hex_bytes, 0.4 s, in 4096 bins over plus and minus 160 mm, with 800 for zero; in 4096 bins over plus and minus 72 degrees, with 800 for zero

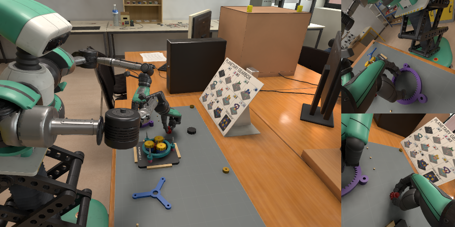R 2 609 947, 0 100 0, 64 0 77, 12, tips 15 32 125, 24 61 125, 6 59 126, -10 40 66, -22 39 60. L -151 578 1029, -1 100 0, 24 0 97, 46, tips 15 -17 124, 24 -77 125, 7 -77 125, -10 -40 66, -22 -39 60. Base. Camera 1377, 1 49 87, 100 -2 0

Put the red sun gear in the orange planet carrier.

7FE8097CD800800800FFF80B86A7DA7F77E57F57FA7E57EC8017FC7E78078067EB80080080080080080086A800800800800800800800800800800800800800800800800800800
